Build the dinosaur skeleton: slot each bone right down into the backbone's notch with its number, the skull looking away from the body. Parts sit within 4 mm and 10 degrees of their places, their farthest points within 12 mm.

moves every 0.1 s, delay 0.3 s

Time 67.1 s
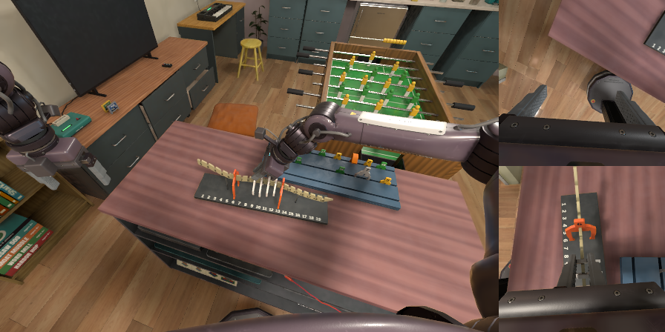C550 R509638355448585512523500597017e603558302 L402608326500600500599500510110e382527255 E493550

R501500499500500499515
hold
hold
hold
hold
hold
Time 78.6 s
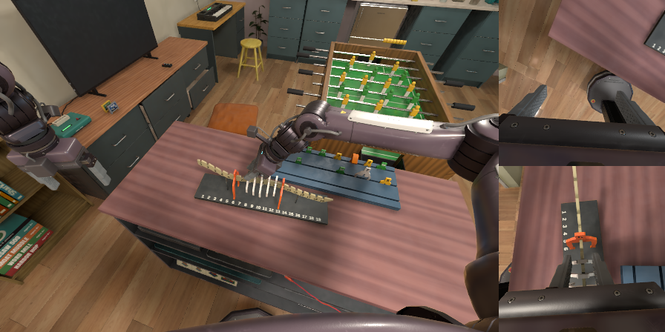C550 R504637356448584513523500597032e600559304 L402608326500600500599500510110e383526255 E493550

R539498502500518500500
R544499503500518500500
R545499503500518500500
R545500503499518500500
R544500503499518500500
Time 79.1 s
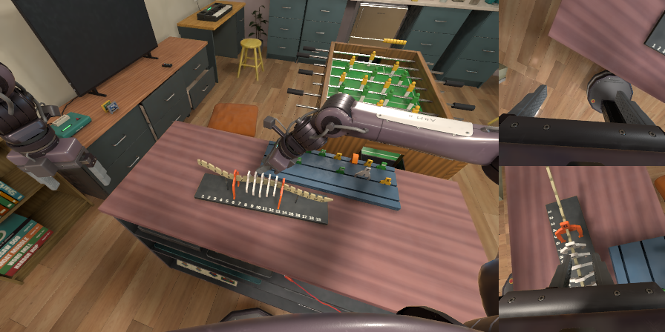C550 R517631357453584525546500589032e610557297 L402608326500600500599500510110e383526255 E493550

R544500503500518500500
R545500503500518500500
R545499503500518500500
R545499503500518499500
R545500503500518499500
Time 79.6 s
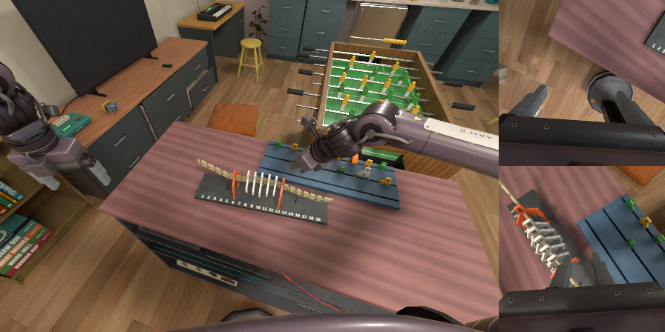C550 R541631359464585539574500567032e622557283 L402608326500600500599500510110e383526255 E493550

R544500503500518500500
R544499503500518500500
R544499503500518500500
R544499503500518500500
R545500503500518499500
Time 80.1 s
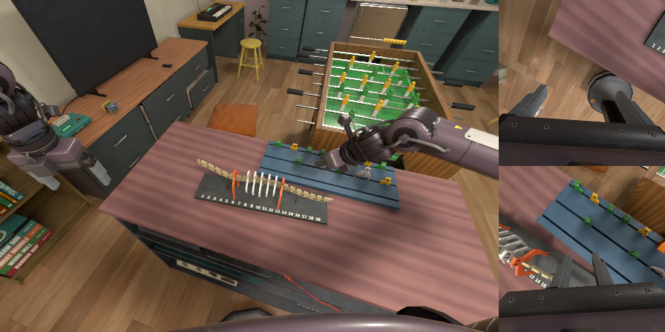C550 R566631361480585549592500538032e628557271 L402608326500600500599500510110e383526255 E493550

R544503502500518499500
R544508503500518500500
R544512503500518500500
R541515502500518500500
R534516501501517500500
